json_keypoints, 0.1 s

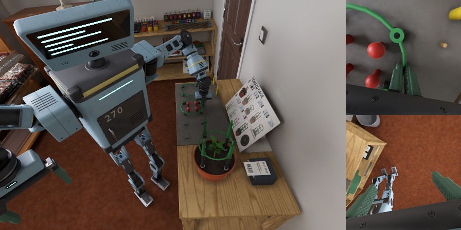R 375 -375 558, 3 0 -100, 0 -100 0, 110. L 146 569 32, 0 0 -100, 71 71 0, 6. Base. Camera 730 -242 973, -53 45 -72, 71 70 -9
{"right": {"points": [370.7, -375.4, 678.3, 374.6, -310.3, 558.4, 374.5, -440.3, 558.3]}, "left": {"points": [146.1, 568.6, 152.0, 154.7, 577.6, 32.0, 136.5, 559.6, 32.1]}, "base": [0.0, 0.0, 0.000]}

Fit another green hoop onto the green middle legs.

{"right": {"points": [370.5, -375.7, 678.4, 374.5, -310.6, 558.5, 374.4, -440.6, 558.4]}, "left": {"points": [147.5, 567.4, 180.0, 154.3, 574.5, 60.0, 139.9, 560.1, 60.1]}}
